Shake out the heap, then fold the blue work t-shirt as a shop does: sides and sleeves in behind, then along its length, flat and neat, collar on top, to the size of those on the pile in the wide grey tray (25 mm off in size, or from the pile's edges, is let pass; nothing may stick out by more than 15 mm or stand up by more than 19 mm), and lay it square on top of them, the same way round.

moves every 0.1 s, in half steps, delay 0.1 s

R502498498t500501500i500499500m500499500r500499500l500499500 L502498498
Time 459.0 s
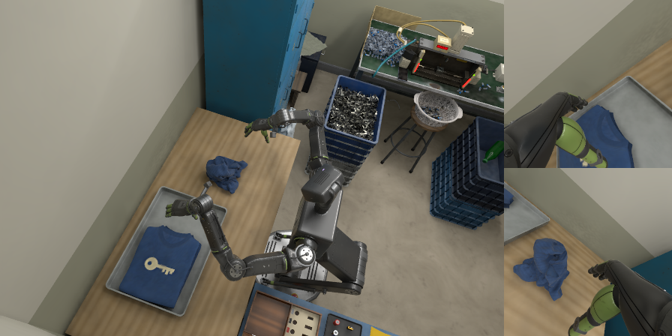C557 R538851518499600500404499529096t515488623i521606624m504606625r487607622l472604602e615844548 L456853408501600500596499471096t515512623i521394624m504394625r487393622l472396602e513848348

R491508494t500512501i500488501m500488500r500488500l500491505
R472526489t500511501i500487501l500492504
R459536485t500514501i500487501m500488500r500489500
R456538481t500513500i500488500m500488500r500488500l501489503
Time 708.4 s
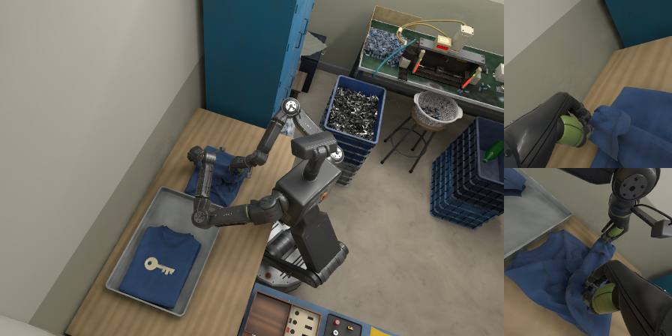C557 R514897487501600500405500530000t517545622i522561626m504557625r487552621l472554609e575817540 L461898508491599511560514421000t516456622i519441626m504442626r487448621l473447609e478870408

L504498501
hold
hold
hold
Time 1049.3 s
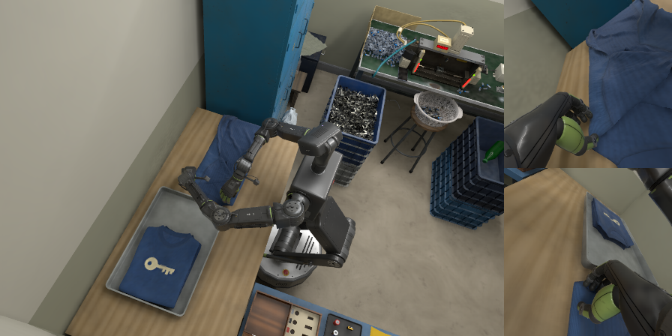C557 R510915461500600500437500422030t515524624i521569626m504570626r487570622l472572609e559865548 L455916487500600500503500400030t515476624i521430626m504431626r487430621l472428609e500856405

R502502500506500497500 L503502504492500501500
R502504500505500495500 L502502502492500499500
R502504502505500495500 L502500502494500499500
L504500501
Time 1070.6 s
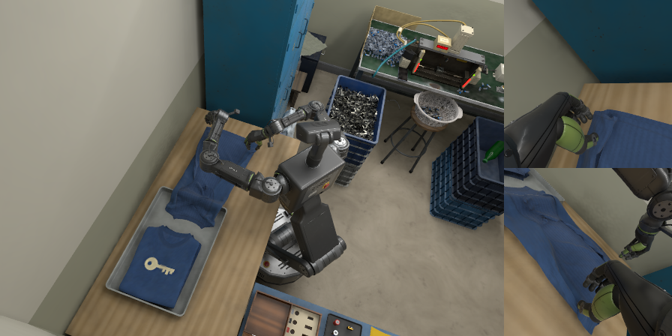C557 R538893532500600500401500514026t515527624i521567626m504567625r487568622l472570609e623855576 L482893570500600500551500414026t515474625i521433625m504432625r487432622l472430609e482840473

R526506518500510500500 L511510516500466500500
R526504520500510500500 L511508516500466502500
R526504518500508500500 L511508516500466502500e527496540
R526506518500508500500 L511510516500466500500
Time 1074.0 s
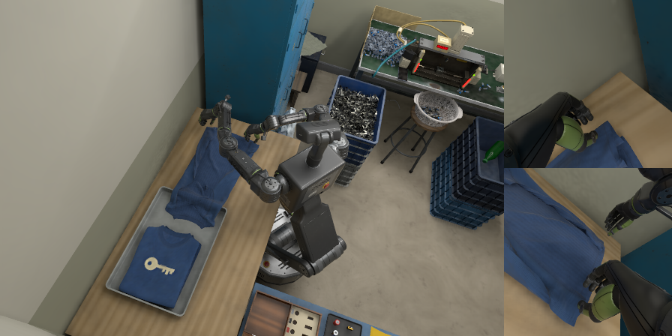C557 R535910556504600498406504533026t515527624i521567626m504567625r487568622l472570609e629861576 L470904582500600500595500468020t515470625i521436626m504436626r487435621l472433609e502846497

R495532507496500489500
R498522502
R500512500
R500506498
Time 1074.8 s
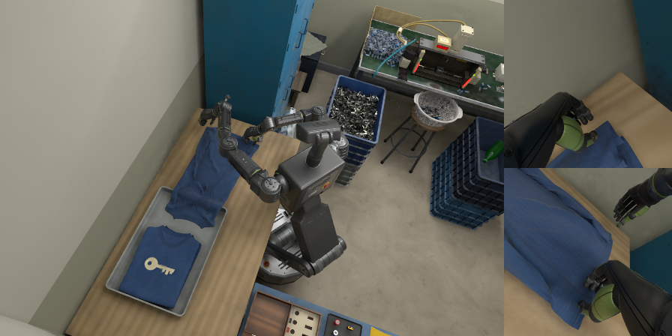C557 R535917557509600497406510533026t515527624i521567626m504567625r487568622l472570609e627863575 L470904582500600500595500468020t515470625i521436626m504436626r487435621l472433609e502846497

hold
hold
Rt500501500i500498500m500499500r500495500l500495500
Rt500506499i500496499m500498499r500493500l500493500
R501498496t501511497i500493498m500497499
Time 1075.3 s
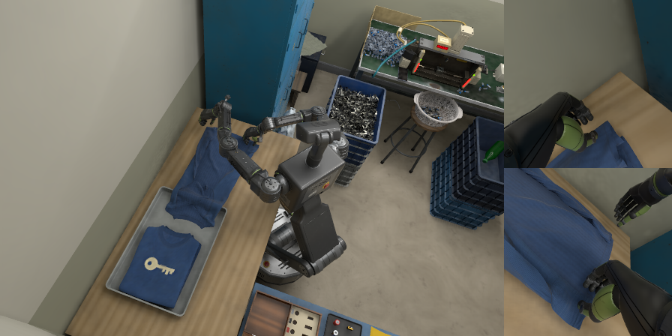C557 R535917557509600497406510533023t515528624i521565626m504566625r487564622l472566609e627864575 L470904582500600500595500468020t515470625i521436626m504436626r487435621l472433609e502846497

Rt501513497i500493498m500496499r500496500l500496500
Rt501508498i500496499m500498500
Rt500505499i500497500m500498500
Rt501508498i500495499m500497499r500498500l500498500
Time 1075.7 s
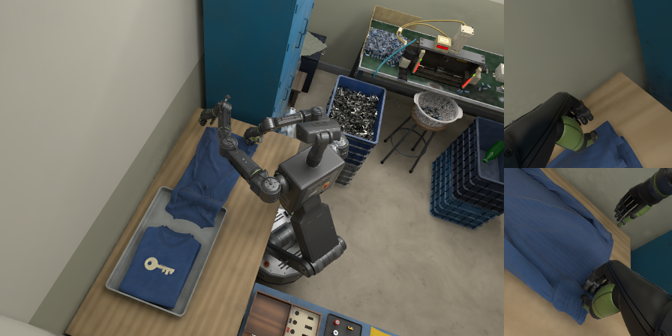C557 R535917557509600497406510533007t516539621i521559624m504563625r487560622l472562609e627864575 L470904582500600500595500468020t515470625i521436626m504436626r487435621l472433609e502846497

R500498500t501510497i500494499m500495499
Rt501512495i500492497m500494498r500497500l500497500
R498498498t501509497i500493498r500497500l500497500
Rt501510496i499492497
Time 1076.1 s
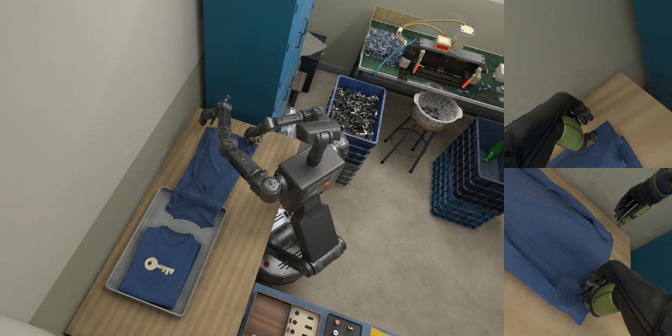C557 R534917557509600497406510533000t517543621i521557624m504557623r487557622l472559609e627864574 L470904582500600500595500468020t515470625i521436626m504436626r487435621l472433609e502846497

Rt501511496i499491497m500498500r500498500l500498500
Rt501514494i499489496m501497500
Rt502520490i499485495m501495499r500499500l500499500
R500498500t502521489i499484494m500494498r500498500l500498500
Rt502522489i500483494
Ri500483493m500495498r500498500l500498500
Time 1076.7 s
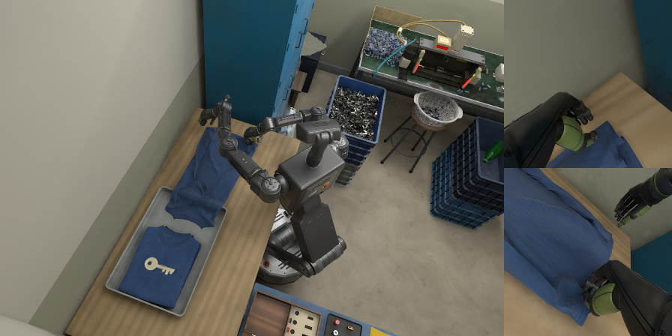C557 R534918557509600497406510533000t516544621i520558625m504555623r487554622l472556609e627864574 L470904582500600500595500468020t515470625i521436626m504436626r487435621l472433609e502846497

Rt503523488i499482493m501495498r500498500
Rl500498500
Rm501495498
Ri500481492r500499500
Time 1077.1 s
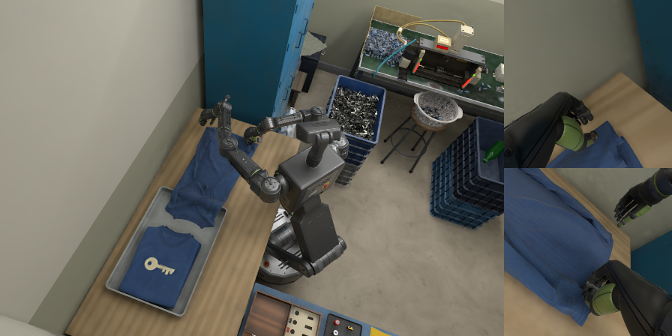C557 R534917557509600497406510533000t515545621i519558625m504554623r487552622l472554609e627864574 L470904582500600500595500468020t515470625i521436626m504436626r487435621l472433609e502846497

Rm500494498
hold
hold
R498486500500498498500t504523488
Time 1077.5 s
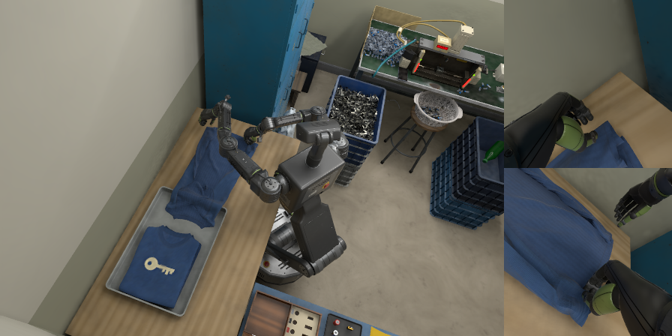C557 R534917557509600497406510533000t515545621i517558625m504553623r487551622l472554609e627864574 L470904582500600500595500468020t515470625i521436626m504436626r487435621l472433609e502846497

R497474505
R495470507
R495472507
R489476508
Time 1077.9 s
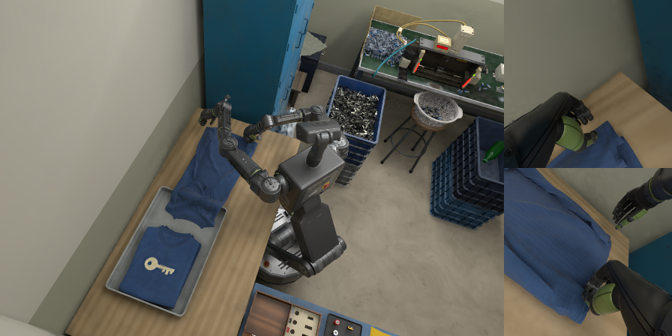C557 R533913559510599496406511532000t515545621i517558625m504553623r487551622l472553609e625861575 L470904582500600500595500468020t515470625i521436626m504436626r487435621l472433609e502846497

R483482509
R479484510
R478484512
R478484512
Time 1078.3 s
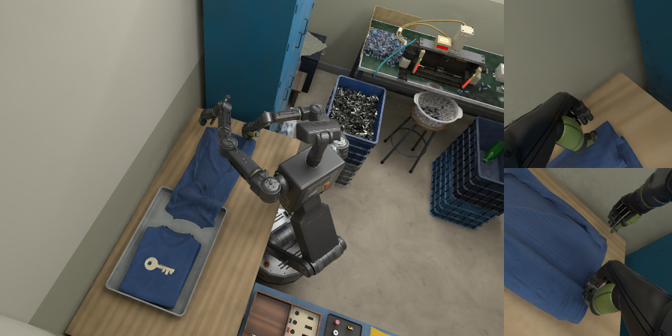C557 R529909561510599496406511532000t515545621i517558625m504553623r487551622l472553609e622859575 L470904582500600500595500468020t515470625i521436626m504436626r487435621l472433609e502846497

R481484509
R489490504
hold
hold
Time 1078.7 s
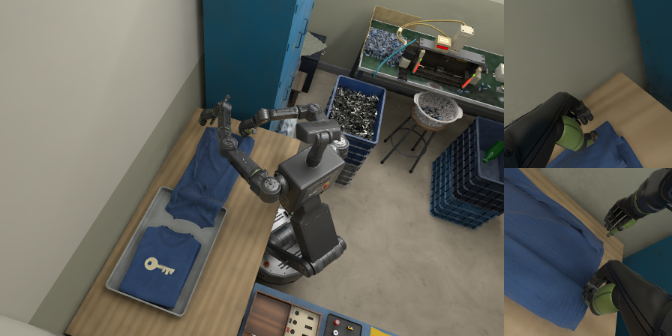C557 R526907563510599496406511532000t515545621i517558625m504553623r487551622l472553609e619858574 L470904582500600500595500468020t515470625i521436626m504436626r487435621l472433609e502846497

hold
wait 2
R492500503500500498500
R483502507499500494500
R477502510499500494500
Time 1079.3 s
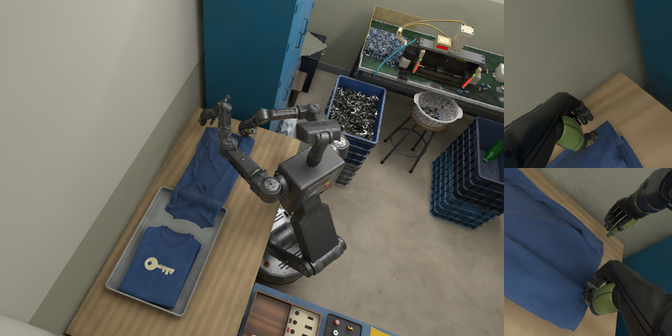C557 R525907563511599496406511532000t515545621i517558625m504553623r487551622l472553609e619858574 L470904582500600500595500468020t515470625i521436626m504436626r487435621l472433609e502846497

R477504510499500494500
R477504510499500494500e470488491
R479504510499500494500e468490490
R481508509499500494500
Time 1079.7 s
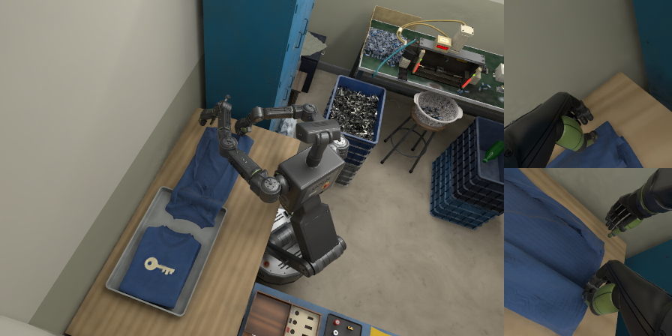C557 R520909566516599495407517532000t515546621i517558625m504553623r487551622l472553609e610856572 L470904582500600500595500468020t515470625i521436626m504436626r487435621l472433609e502846497

R483516507499500494500
R483518507499500494500
R483516507499500494500
R483516507499500494500
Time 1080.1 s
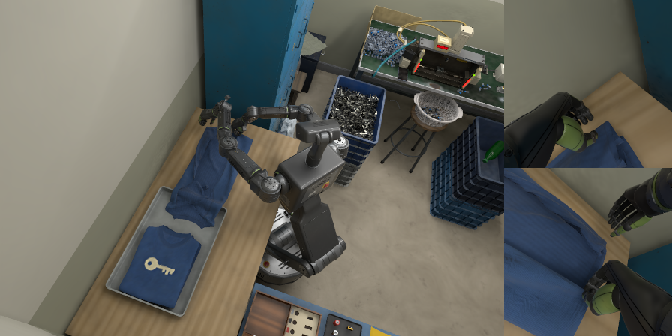C557 R516912568521598494408522531000t515546621i517558625m504553623r487551622l472553609e604857569 L470904582500600500595500468020t515470625i521436626m504436626r487435621l472433609e502846497

R487516504497500494500
R492508501499500496500
R498500500
hold
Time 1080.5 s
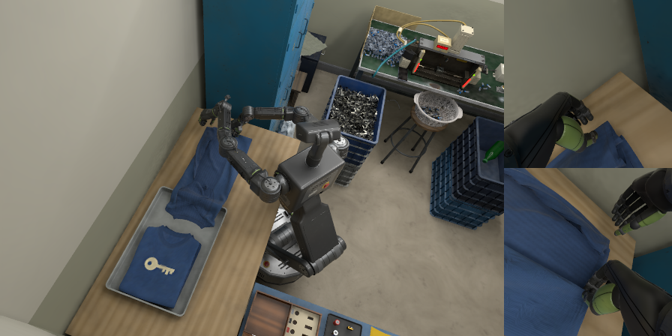C557 R513915569525597493408526531000t515546621i517558625m504553623r487551622l472553609e600858566 L470904582500600500595500468020t515470625i521436626m504436626r487435621l472433609e502846497

hold
hold
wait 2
R502502500
R502506500
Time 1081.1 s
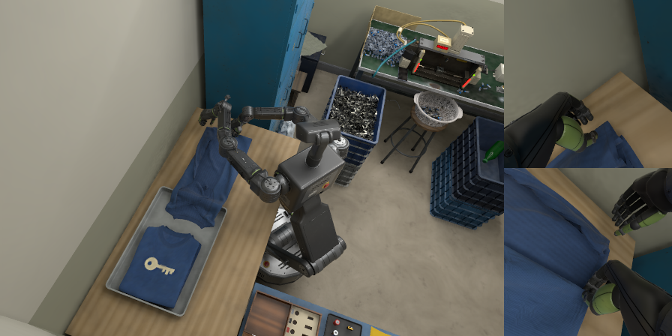C557 R513915569524597493408526531000t515546621i517558625m504553623r487551622l472553609e600858566 L470904582500600500595500468020t515470625i521436626m504436626r487435621l472433609e502846497

R500504498t502516493i503484494m501497499r500501500l500501500
R498500498t501500500i504494498m500503501r500506500l500506500
R496498501t499489503i503501500m500506502r500507499l500508500
Rt498485503i502504500m500509502r500510500l500509500
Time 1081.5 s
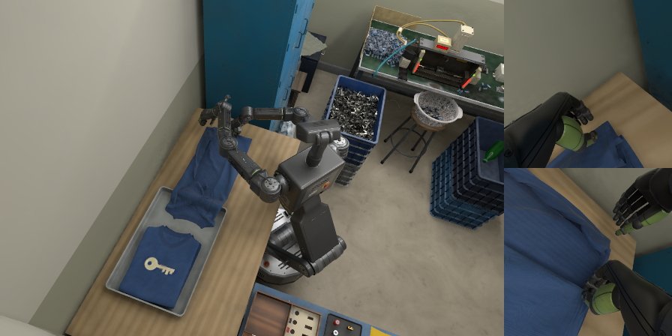C557 R512916569525597493408526531000t517543622i520558625m504556624r487556621l472558609e600858566 L470904582500600500595500468020t515470625i521436626m504436626r487435621l472433609e502846497

R498496500t498483503i501507500m500508501r500508500l500507500
R498496500t499491501r500506500l501506500
R496498501t500495500i500505500m500504500r500505500l501505500
R496498499t500497500i500504500m500505500r500505500l500505500
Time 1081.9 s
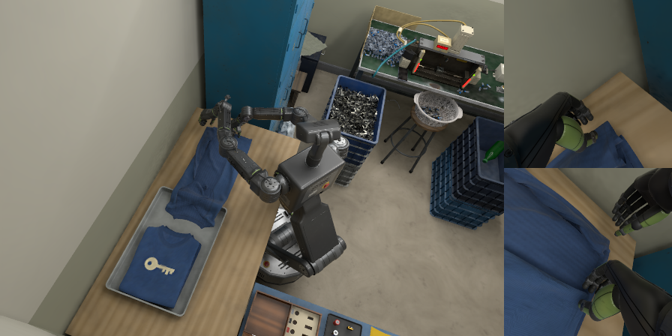C557 R511916570524597493408526531022t515528625i521565625m504564625r487565621l473567609e599858565 L470904582500600500595500468020t515470625i521436626m504436626r487435621l472433609e502846497

R498498498t500496500i500504500m500505500r500505500l500505500
R498498500i500503500
hold
hold
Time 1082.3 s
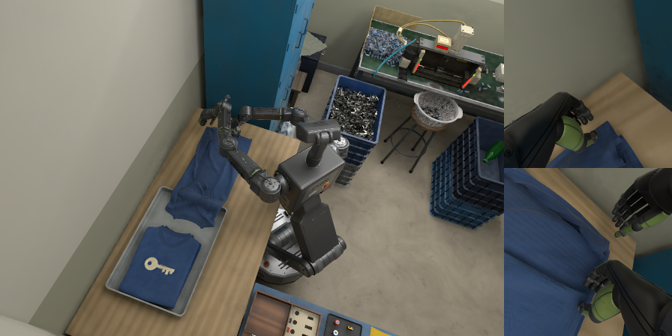C557 R510916570524597493408526531030t514524624i521569625m504569625r487570621l473572609e598858564 L470904582500600500595500468020t515470625i521436626m504436626r487435621l472433609e502846497

hold
R502494500
R502484500
R502474500
R500468500
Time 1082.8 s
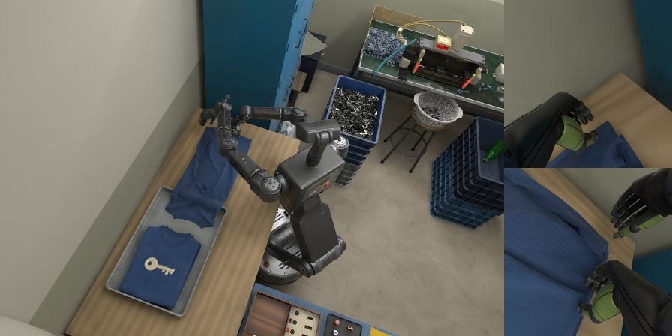C557 R510914570524597493408525531030t514524624i521569625m504569625r487570621l473572609e598857565 L470904582500600500595500468020t515470625i521436626m504436626r487435621l472433609e502846497

R500466502
R500466500
R500468500
R500480500
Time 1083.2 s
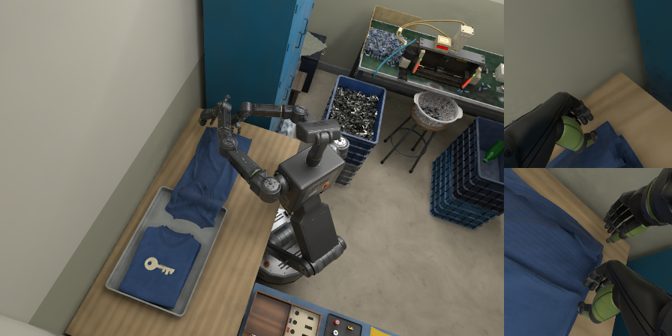C557 R510907570524597493408525531030t514524624i521569625m504569625r487570621l473572609e598854565 L470904582500600500595500468020t515470625i521436626m504436626r487435621l472433609e502846497

R502492500
hold
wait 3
R525486491501502504500 L502498498500500498500t500501500m500499500r500499500
R550474483501502508500 L499500496499502496500
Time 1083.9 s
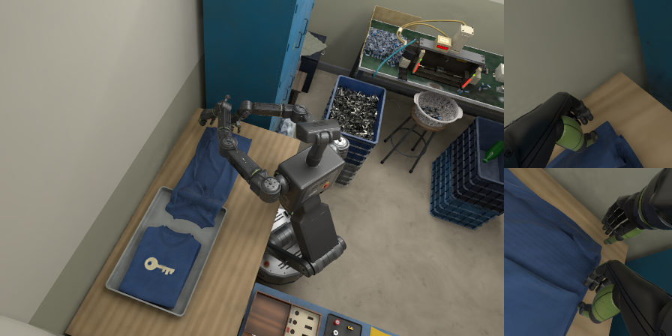C557 R510906570524597493408525531030t514524624i521569625m504569625r487570621l473572609e600853567 L470904582500600500595500468020t515470625i521436626m504436626r487435621l472433609e502846497

R560470481502500510500 L501500496499502496500
R561472479502500512500 L501502496499500496500
R575478474502500512500 L502510498
R590486468502500510500 L502520498500500498500
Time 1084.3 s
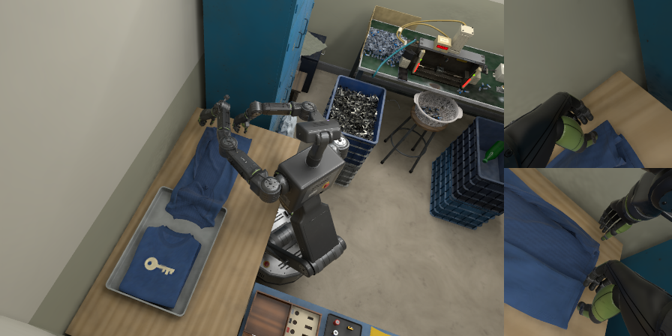C557 R523900567516599495407517532030t514524624i521569625m504569625r487570621l473572609e617854574 L469905581503600499594497467021t515471625i521436626m504435626r487434622l472433609e502847497

R599492464502500510500 L502526498500500498500
R599492462502500510500 L502524498500500498500
R597490462504500509500 L501526496500500498500
R595490463504498509500 L501526496500500498500
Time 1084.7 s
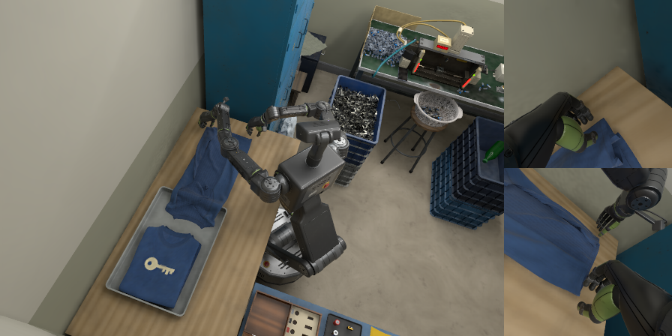C557 R544899560507600497406508533030t514524624i521569625m504569625r487570621l473572609e639856578 L470911582505600498594495467021t515471625i521436626m504435626r487434622l472433609e505850498

R597492462504498509500 L499526496500500498500
R589494464501500508500 L502522498500500498500
R555496476501500504500 L502514498
R519496491
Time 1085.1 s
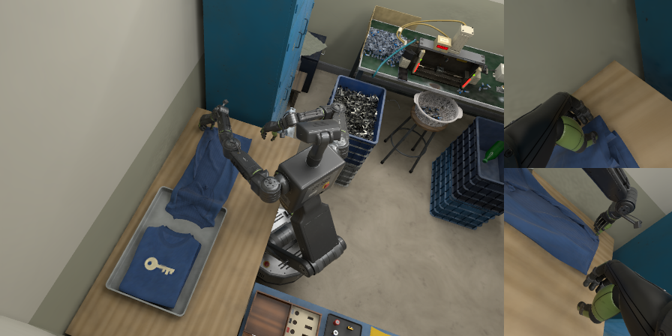C557 R563897553500600499406500533030t514524624i521569625m504569625r487570621l473572609e657856576 L470917581507600498594493467021t515471625i521436626m504435626r487434622l472433609e507853500

hold
hold
hold
L501496496
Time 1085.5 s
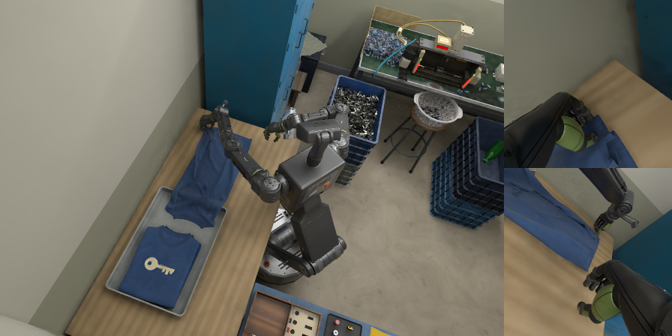C557 R564897553500600499405501533030t514524624i521569625m504569625r487570621l473572609e657856576 L470917582507600498594493467021t515471625i521436626m504435626r487434622l472433609e508853500

hold
L501496494
hold
L499496496
